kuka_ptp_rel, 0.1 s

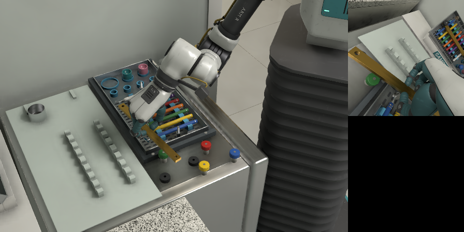R joints 7 27 121 0 -97 31, 423 -394 62, -6 -14 -99, 88 -48 1, 6, tips 18 32 107, 19 60 108, 6 45 63, -10 43 56, -22 41 51. Torso joints 344. Base. Camera 1212 1 901, -69 -28 -67, -36 93 -1

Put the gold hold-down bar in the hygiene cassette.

PTP_REL {A1 -0.66, A2 -4.32, A3 2.28, A4 -3.59, A5 -0.99, A6 -3.49}
GRIP(0.0)
